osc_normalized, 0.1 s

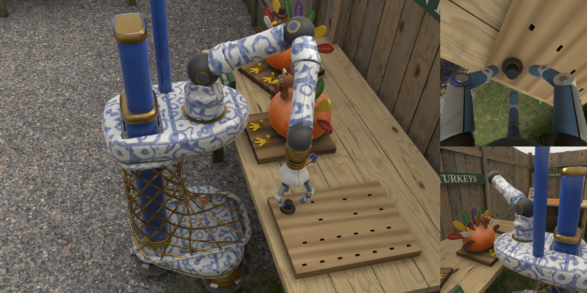R 264 -377 90, 0 -1 -100, 0 -100 1, 60, tips 0 -38 147, 33 19 147, -33 19 147. Base. Camera -174 -1303 1230, 16 72 -68, 98 -21 0

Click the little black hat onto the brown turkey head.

[-0.006, 0.007, -0.071, 0.000, 0.000, 0.000, 0.25, 0.000, 0.038, 0.000, -0.027, -0.016, 0.000, 0.034, -0.022, 0.001, 0.000, 0.000, 0.000]
